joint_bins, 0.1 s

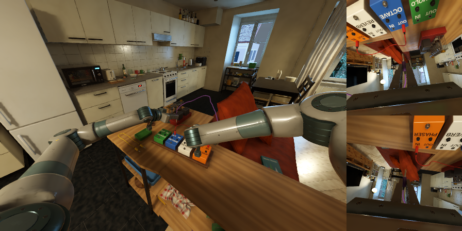R joints 106 -3 -116 100 -135 97 -54, 709 51 246, 87 -26 -42, 29 96 -1, 12. L joints 58 61 -56 110 43 -43 37, 768 324 244, 86 -29 -42, 32 95 0, 12. Torso joints 675. Base. Head 25 30. Camera 137 44 646, 78 37 -50, 43 -90 0

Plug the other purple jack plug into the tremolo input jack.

128 128 128 128 128 128 128 0 128 128 128 128 128 128 128 0 128 127 129 134 128 128
